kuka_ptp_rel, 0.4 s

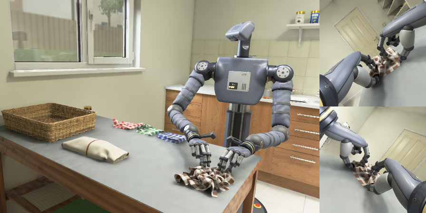R joints 34 22 -50 79 -1 -13 41, 678 -33 31, 58 33 -75, 65 37 67, 36, tips 14 21 125, 23 71 125, 6 72 125, -10 40 66, -21 39 59. L joints 22 5 -23 80 13 -19 0, 686 48 30, 62 -24 -75, -69 28 -67, 34, tips 15 -22 124, 24 -72 126, 7 -71 126, -10 -40 66, -21 -39 60. Torso joints 681. Base. Camera 1599 169 463, -89 -40 -21, -42 91 4

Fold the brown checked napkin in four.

R: PTP_REL {A1 0.88, A2 0.28, A3 -0.52, A4 -0.08, A5 0.74, A6 -0.23, A7 0.09}
R: GRIP(34.2)
R: SET_thumb({thumb_x 1.3, thumb_y 1.2, thumb_z -1.3})
L: PTP_REL {A1 0.54, A2 -0.21, A3 -0.03, A4 -0.50, A5 0.02, A6 -0.08, A7 0.00}
L: GRIP(34.3)
